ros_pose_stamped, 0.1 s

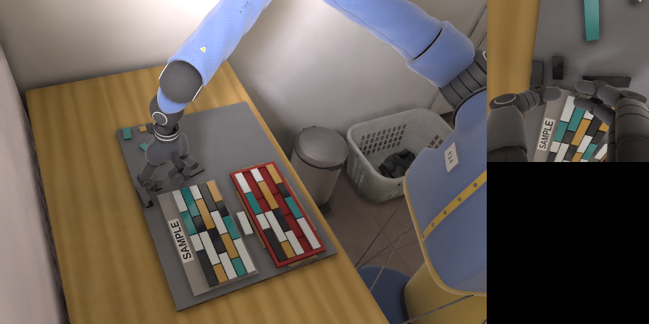R 833 -110 46, 2 3 -100, -82 -56 -4, 21, tips 0 -22 159, 15 21 160, -15 21 160. Base. Camera 742 637 1033, -9 -64 -76, -100 3 9
pose: {position: {x: 0.8332, y: -0.1099, z: 0.0457}, orientation: {x: -0.884, y: 0.466, z: -0.004, w: 0.018}}
gripper: {position: 0.0206}
thumb: {thumb_x: 0.0000, thumb_y: -0.0223, thumb_z: 0.1588}
index: {index_x: 0.0152, index_y: 0.0207, index_z: 0.1603}
middle: {middle_x: -0.0152, middle_y: 0.0208, middle_z: 0.1602}
base: {forward: 0.0000, left: 0.0000, turn_left: 0.000}

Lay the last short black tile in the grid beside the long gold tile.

pose: {position: {x: 0.8582, y: -0.1199, z: 0.0375}, orientation: {x: -0.889, y: 0.457, z: -0.012, w: 0.020}}
gripper: {position: 0.0210}
index: {index_x: 0.0152, index_y: 0.0209, index_z: 0.1602}
middle: {middle_x: -0.0152, middle_y: 0.0209, middle_z: 0.1601}
base: {forward: 0.0000, left: -0.0001, turn_left: 0.000}
